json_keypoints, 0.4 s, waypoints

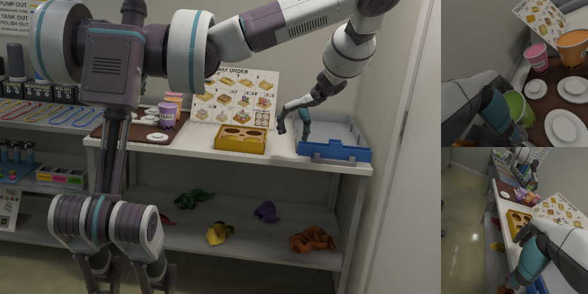R 446 -517 942, -1 0 -100, 58 81 0, 82, tips 21 7 153, 30 109 155, 6 109 155. L 970 291 906, 1 1 -100, -71 71 0, 90, tips 21 -2 153, 30 -112 155, 6 -113 154. Base. Camera -1121 -403 1452, 93 10 -35, 13 -99 6
{"right": {"points": [447.5, -517.5, 1062.4, 416.9, -559.0, 942.6, 476.1, -475.7, 942.2], "thumb": [20.9, 6.5, 153.0], "index": [29.6, 109.3, 154.8], "middle": [5.7, 109.0, 154.6]}, "left": {"points": [969.5, 289.5, 1026.3, 931.5, 329.5, 906.5, 1008.9, 251.8, 906.2], "thumb": [21.2, -2.2, 153.4], "index": [30.0, -112.1, 154.7], "middle": [5.7, -112.5, 154.4]}, "base": [0.0, 0.0, 0.000]}

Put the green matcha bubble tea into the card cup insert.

{"right": {"points": [447.4, -517.6, 1062.1, 416.8, -559.2, 942.3, 476.1, -475.8, 941.9], "thumb": [21.0, 6.3, 153.0], "index": [29.6, 108.9, 154.8], "middle": [5.7, 108.6, 154.6]}, "left": {"points": [969.6, 289.5, 1026.5, 935.5, 325.6, 906.6, 1005.0, 255.7, 906.3], "thumb": [21.3, -9.8, 153.4], "index": [30.0, -109.0, 154.6], "middle": [5.7, -109.8, 154.4]}}
